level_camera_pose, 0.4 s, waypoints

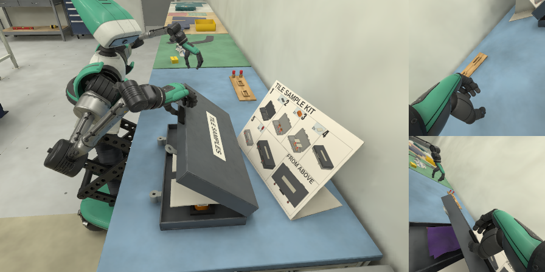R -73 384 700, 30 87 39, 53 -49 69, 27, tips 16 26 124, 21 67 126, 4 67 125, -12 68 122, -28 70 109. L -63 479 1366, 0 100 0, -98 0 18, 35, tips 15 -22 124, 21 -72 125, 4 -71 125, -12 -72 121, -28 -74 109. Base. Camera 627, 0 58 81, 100 0 0
R482596425530587539553451569027t500500500i500500500m500500500r500500500l500500500 L484620592500600500402500518035t500500500i500500500m500500500r500500500l500500500 B500500500

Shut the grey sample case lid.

R471608425524582551535443575035t498495500i500504500m500504500r500504500l500504500 Li500499500
